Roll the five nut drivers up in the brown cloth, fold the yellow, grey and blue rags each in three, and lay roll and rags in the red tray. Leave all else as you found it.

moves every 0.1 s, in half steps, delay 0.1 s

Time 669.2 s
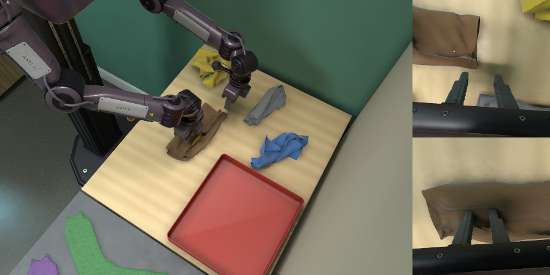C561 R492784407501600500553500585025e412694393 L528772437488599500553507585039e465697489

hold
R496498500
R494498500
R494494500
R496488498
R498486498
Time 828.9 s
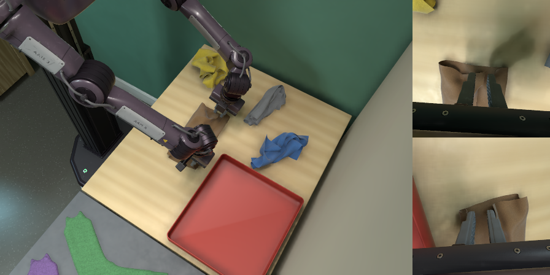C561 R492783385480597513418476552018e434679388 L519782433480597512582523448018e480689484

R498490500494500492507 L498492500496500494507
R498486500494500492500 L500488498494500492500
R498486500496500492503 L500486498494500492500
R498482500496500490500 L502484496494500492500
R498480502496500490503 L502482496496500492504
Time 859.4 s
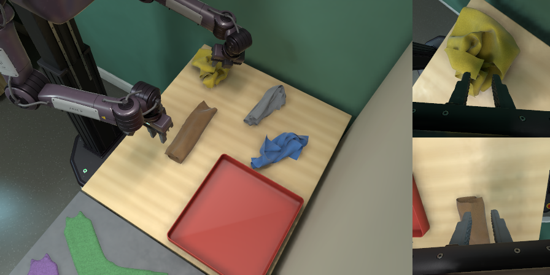C561 R468758393508600495416509554030e385701399 L518770479474591532596527501033e456701505

L500500500500522518500
L500500500500522518500
L500498500500518514500
L500498500500512510500
L498498502500508506500
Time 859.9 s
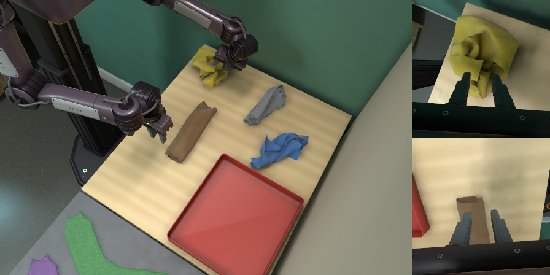C561 R468758393508600495416509554030e385701399 L519770478467586538589542483033e462699500

hold
hold
L498498500
hold
L498500502498500502500
L496504506496498502500
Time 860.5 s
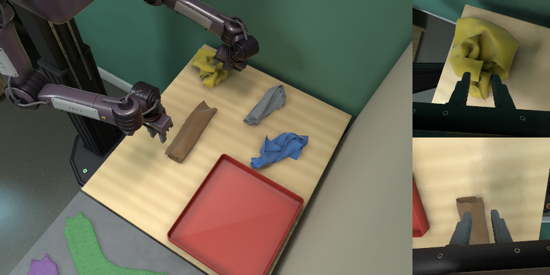C561 R468758393508600495416509554030e385701399 L519770479466586539588544481033e463699500

L494508508492498504497
L494512512490496506500
L492516514488494508500
L490518514486494510495
L486520512486496508500
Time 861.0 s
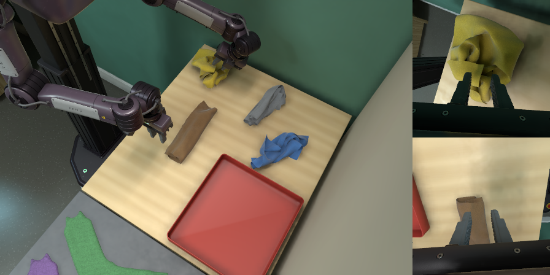C561 R468758393508600495416509554030e385701399 L518773481460587531586547480030e462699499

L486520510492498504500
L486522508
L488520508
L488518506500500500500
L490514504
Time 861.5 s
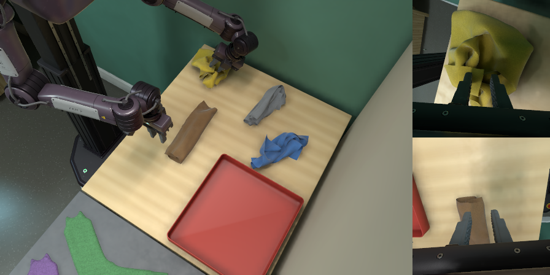C561 R468758393508600495416509554030e385701399 L515779484456586524585549479028e462699500

L494506502
hold
L496500500
hold
hold
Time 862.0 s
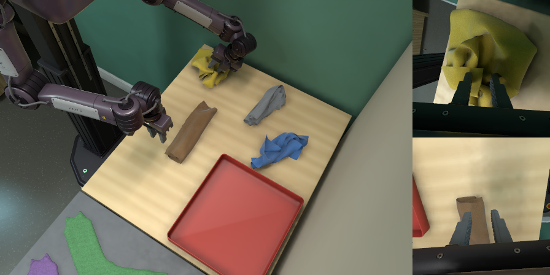C561 R468758393508600495416509554030e385701399 L514781484456586524585549479028e462699501

L498498500500500500497
L498498502500500500509
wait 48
L496498500500500500497
hold
L494498502500500500494
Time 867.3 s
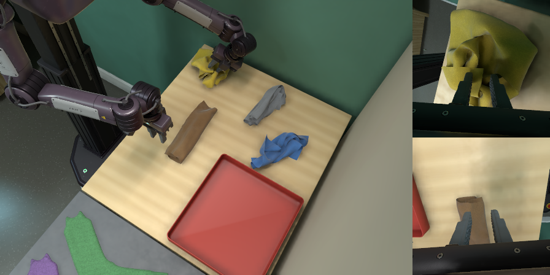C561 R468758393508600495416509554030e385701399 L514781484456586524584549479027e462699501

L494498502
L494498502500498500490
L494498502
L494498504500500498497
hold
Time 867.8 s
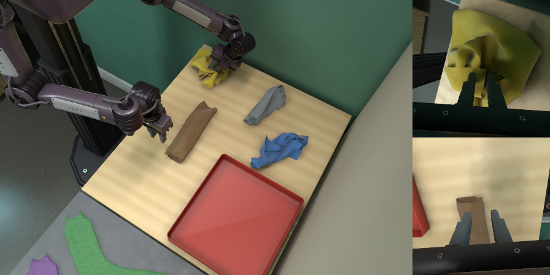C561 R468758393508600495416509554030e385701399 L513781485455586524585549480017e460700501

L494500502
hold
hold
hold
L496498502
hold
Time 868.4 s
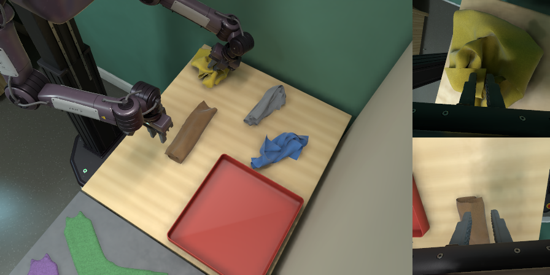C561 R468758393508600495416509554030e385701399 L512781485456587524585549479014e459700501

hold
hold
hold
L498500500498500500500
hold
L498502502
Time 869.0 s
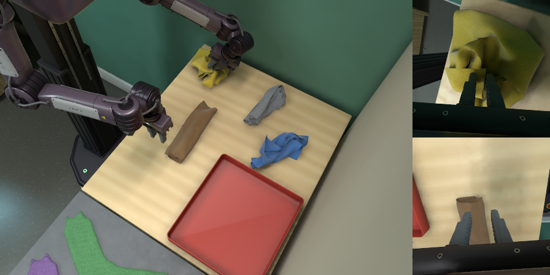C561 R468758393508600495416509554030e385701399 L512781486456587523585549479014e459700501

L496502502
L496502502
hold
hold
L498500500
hold
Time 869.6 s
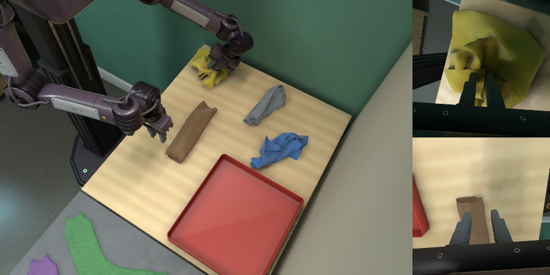C561 R468758393508600495416509554030e385701399 L511782486456587523585549479014e459700502

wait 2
L496498500500500500496
L496498502500500502493
L496500502
L496500502500500500493
L494498502
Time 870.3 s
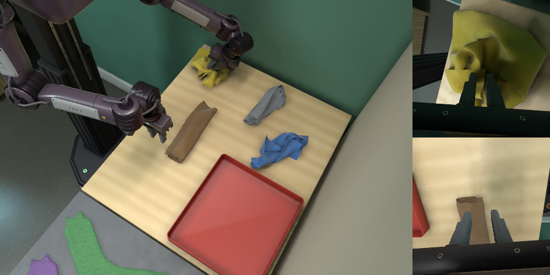C561 R468758393508600495416509554030e385701399 L511782486455586523584549479014e459700502

L494498502500500500495
hold
hold
hold
hold
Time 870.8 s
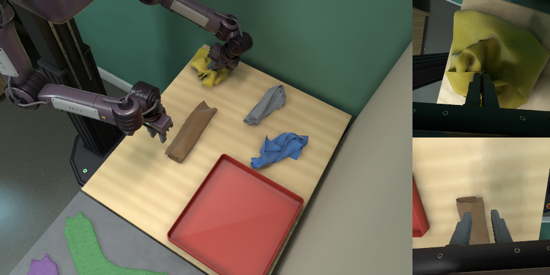C561 R468758393508600495416509554030e385701399 L510782486455586523584550479002e459700502

hold
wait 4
L500490498500502498500
L500482496498502494500
L502472492494502492500
L502464492494502490500
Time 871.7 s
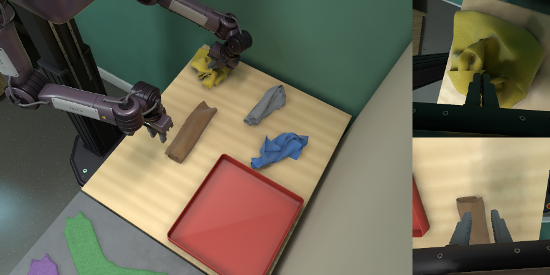C561 R468758393508600495416509554030e385701399 L511780486458588523585547477002e457700502

L504458488494502488500
L504456486492502486500
L506454484490502486500
L504454484492504486500
L504454482492504486500
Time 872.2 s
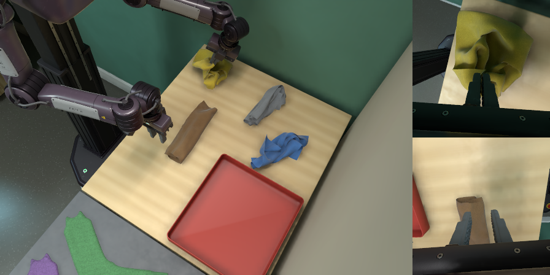C561 R468758393508600495416509554030e385701399 L513768482470594516590534472002e448701500

L506456482492504484500
L506456482492504484500
L504456478490504486500
L504458478492502486500e482498496
L504464482494502488500e484500502
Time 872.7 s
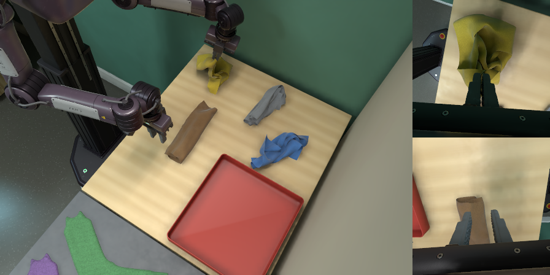C561 R468758393508600495416509554030e385701399 L515756477484598510593518467002e440701497

L504472486494502490500
L502480488494502492500
L500490494
L498496500
hold
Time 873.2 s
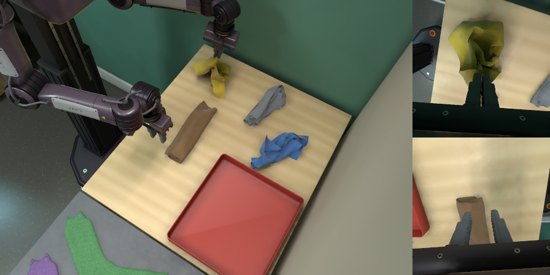C561 R468758393508600495416509554030e385701400 L516751473491599506593510465002e437701497

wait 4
L500498502 B500498500
L504498506 B499496500
L506498508 B499495500
L506498510 B499493500
L508498512 B499491500
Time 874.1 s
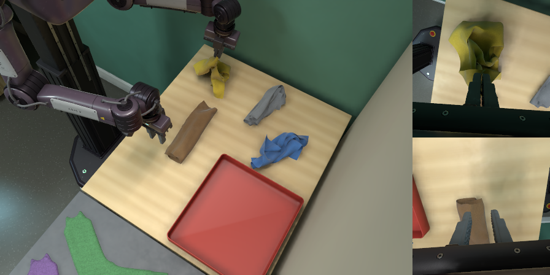C561 R467758392508600495416509554030e384701399 L516751474491599506593510465002e437701496

L510500514 B499490500
L512498516 B498489500
L516498518 B498488500
L516498522 B498487500
L516498522 B498486500
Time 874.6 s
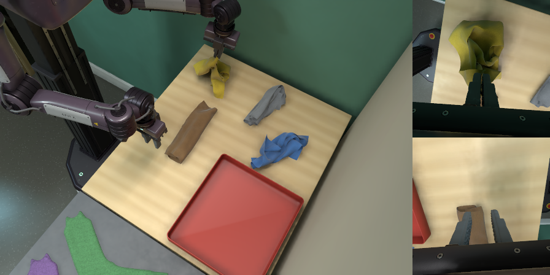C561 R463758388508600495416509554030e380701394 L516751473491599506593510465002e436701491

L518498522 B498485500
L518498522 B498485500
L518498524 B498484500
L520498526 B497484500
L520498524 B497484500
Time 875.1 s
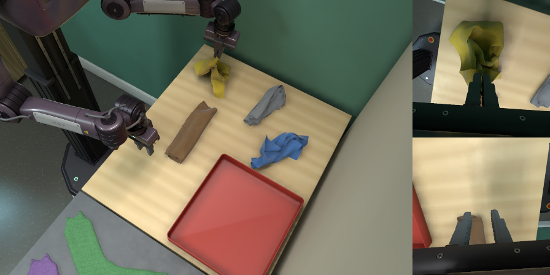C561 R458758382508600495416509554030e375701388 L516751474491599506593510465002e434701485

L518498524 B498484500
L518498524 B498484501
L518498522 B498485501
L516498522 B498486500
L516498520 B498487500
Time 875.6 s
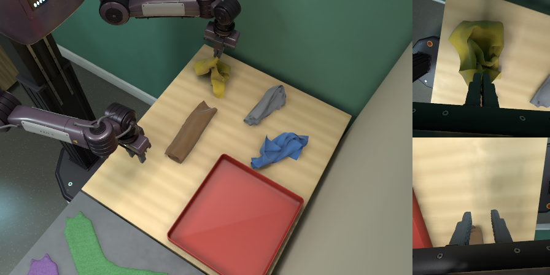C561 R452758375508600495416509553030e369701381 L516751474491599506593510465002e434701479

L516498518 B498488500
L512500518 B498489500
L510498516 B498491500
L508498512 B499492500
L506498510 B499493500
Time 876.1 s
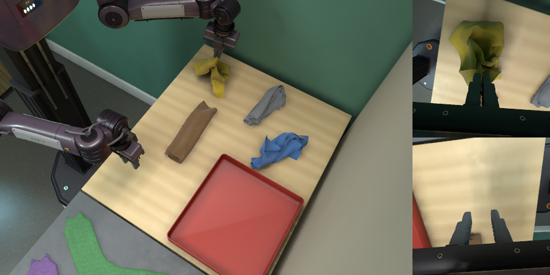C561 R448758370508600495416509553030e365701376 L516751474491599506593510465002e433701476

L504500508 B499495500
L502498504 B500497500
L500498504
hold
hold
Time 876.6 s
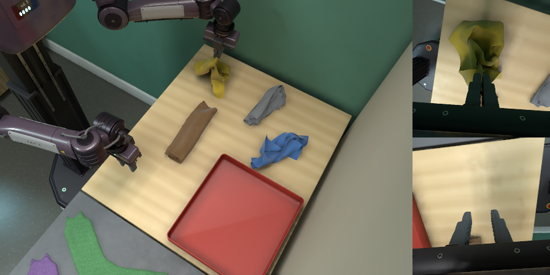C561 R446758368508600495416509553030e363701374 L516751473491599506593510465002e433701474

L498498500
hold
hold
R498496500504502496500 L498488498498500496500
R498492500508504492500e488500508 L498478496496502490500
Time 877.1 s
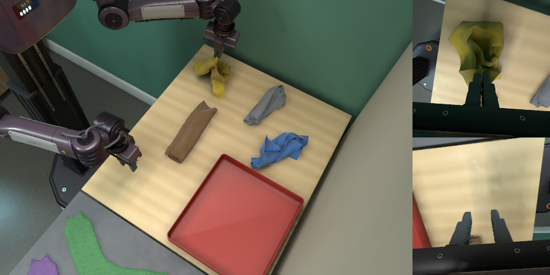C561 R447758369508600496416509554030e363701374 L516751474492599506593510465002e433701474

R496488500510504488500e478502514 L498470492494502486500
R496488500514506484503e472500516 L498462490492502482500
R496488498518508482500 L500456486492504478500
R498488500520508480500 L500454484492504478500
R498488500520508480500 L502454484490504478500
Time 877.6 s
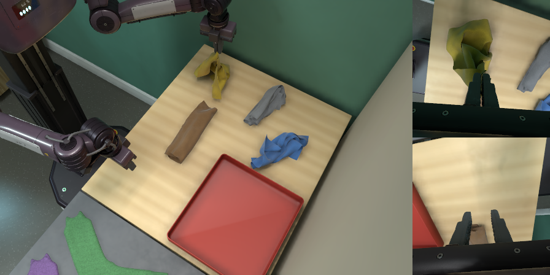C561 R446755369521597508421512560033e357701378 L517741471508600500593492463002e427701470

R498488500518508480500 L504456484490504478500
R498492500510506488500 L502472490494502486500e480500496
L500490498e484502516
R500498502 L500498502e488502524
Le490502524
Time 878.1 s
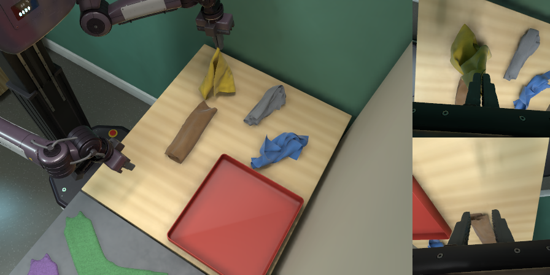C561 R446753369532593517425514565033e351701379 L517734468520598494590479462002e421701467

Le492504522
L498498500500500498500e494504522
Le496502522
Le498500522
R498496502506502494500 L498486496498502494500
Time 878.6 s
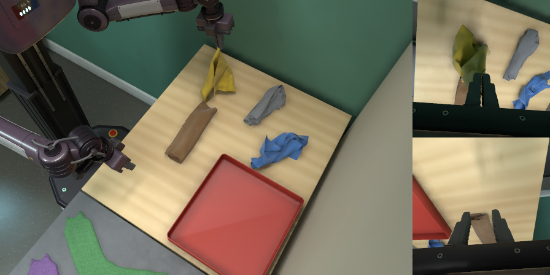C561 R447753369532593517425514565033e351701379 L518734468521598494590479462002e418701473

R498492502514506486500 L502466488494502484500
R498492500514506486500 L502466488494502484500e484498488
R496496500 Le496500504
L498496498498500498500e502502512
L500500502e506502516
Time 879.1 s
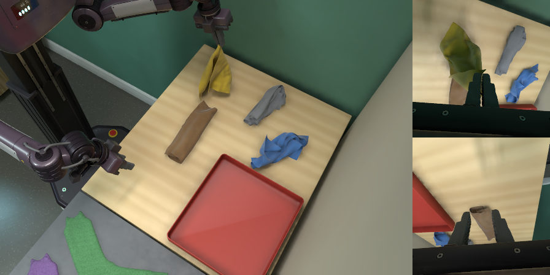C561 R446752369540589523428514568033e348700381 L518728466529595490587470462002e415701473

R500498502500500498500 L500496500e506502512
R498496502508504490500 L502478492496502490500e496498494
R498492502514506484500 L504462486492502482500e486496478
R496492500510504488500 L500470490496502486500e492498488
R496496500504502496500 Le504502508
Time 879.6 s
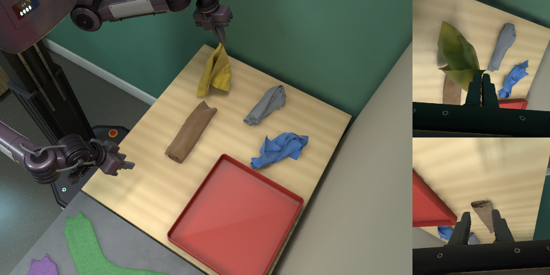C561 R447751369547584527431515571033e346700382 L519724464536592486584461462002e414701472

Le512504516
R502500502 Le516502516
Le518502516
R498498502502502498503 L498492498498500498500e514502510
R496494502510504490500 L500474490494502488500e500500482
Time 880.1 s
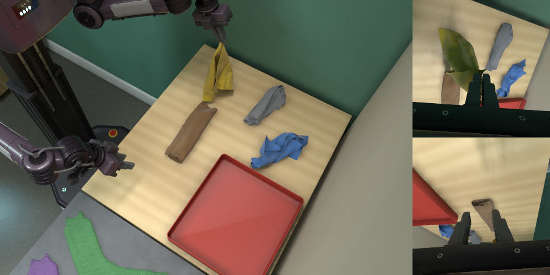C561 R447751369547584528432515572033e346700382 L519723464537592486583460462002e416701475

R498492502516506482500 L504454482492504480500e490496460
R500492502520508480500 L506448478492502480500
R500490502520510480500 L508446478494502484500
R502490504520510480500 L512448478494502484500e514500492
R504490506520508480500 L514448478494502484500e520500490
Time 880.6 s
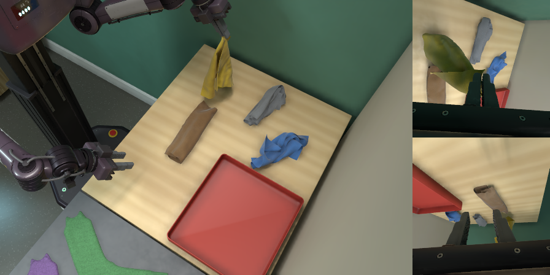C561 R447749369562570536440513579036e343699386 L521711459550584480575446463002e415701469

R506492506518508480500 L514446476492502484500e516498486
R506492504518508480503 L512446474492502484500e518500488
R504492504520508478500e494498502 L514444472492504484500e520500484
R504490504520510478500e488496494 L516442472494504484500e520496486
R506492506520510480500 L516442470494502484500e522496484
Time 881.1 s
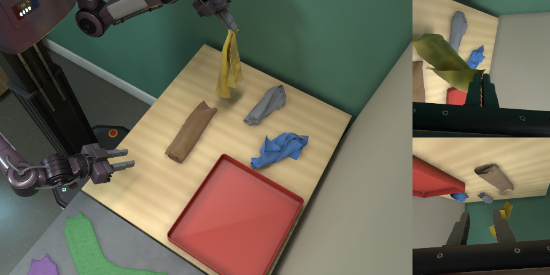C561 R449747371577549542448508585036e342699389 L526697452562574473565433465002e420701466

R508492506520508480504 L516444472492502484500e522494482
R508492506518508482500 L516446472492502484500e522494478
R508494506516508484500 L516452474494502486500e524494482
R504496504512506486500 L512460480496502490500e520494484
R502496504508504490500 L508474488498502492500
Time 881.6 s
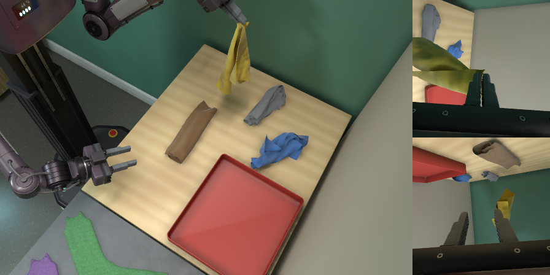C561 R451745372586528542456501590040e343699391 L531682444571563468555423468002e426700462

L502486494
hold
hold
L498498502498500500500
L498498502
